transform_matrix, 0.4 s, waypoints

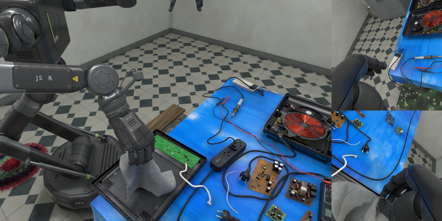R 398 -534 213, -5 6 -100, 71 -70 -8, 2, tips 17 41 122, 21 58 125, 3 58 125, -12 53 122, -28 55 109. L 600 -3 447, -1 0 -100, -100 0 1, 96, tips 15 12 123, 21 -106 124, 4 -106 125, -13 -107 122, -28 -104 102. Camera 428 -914 667, 8 77 -63, 99 -10 0
right matrix: 0.704 0.708 -0.054 0.398 0.710 -0.702 0.056 -0.534 0.002 -0.078 -0.997 0.213; gripper: 0.002; thumb: 0.017 0.041 0.122; index: 0.021 0.058 0.125; middle: 0.003 0.058 0.125; ring: -0.012 0.053 0.122; little: -0.028 0.055 0.109
left matrix: 0.001 -1.000 -0.006 0.600 -1.000 -0.001 0.003 -0.003 -0.003 0.006 -1.000 0.447; gripper: 0.096; thumb: 0.015 0.012 0.123; index: 0.021 -0.106 0.124; middle: 0.004 -0.106 0.125; ring: -0.013 -0.107 0.122; little: -0.028 -0.104 0.102

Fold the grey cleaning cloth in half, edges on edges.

right matrix: 0.704 0.708 -0.054 0.398 0.710 -0.702 0.056 -0.534 0.002 -0.078 -0.997 0.214; gripper: 0.000; thumb: 0.016 0.051 0.118; index: 0.021 0.050 0.122; middle: 0.005 0.054 0.123
left matrix: 0.001 -1.000 -0.005 0.600 -1.000 -0.001 0.003 -0.004 -0.003 0.005 -1.000 0.433
